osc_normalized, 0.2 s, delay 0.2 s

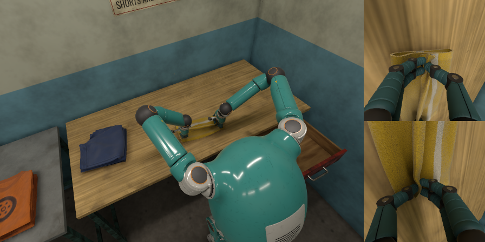R 502 -155 841, 43 -6 -90, 90 -11 43, 0, tips 0 -19 143, 12 -2 144, -12 -3 145. L 530 84 839, 42 -5 -91, 90 -11 42, 0, tips 0 8 145, 12 -5 146, -12 -6 145. Base. Camera -265 380 1871, 63 -24 -73, -43 -90 -8

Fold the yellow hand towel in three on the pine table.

[-0.014, 0.002, 0.001, -0.001, 0.026, -0.001, 0.50, 0.000, -0.098, 0.025, 0.000, 0.122, 0.014, 0.000, 0.152, 0.018, -0.005, -0.001, 0.010, 0.004, 0.012, -0.001, 0.48, 0.000, 0.151, 0.030, 0.000, -0.135, 0.016, 0.000, -0.122, 0.019, 0.000, 0.000, 0.000]
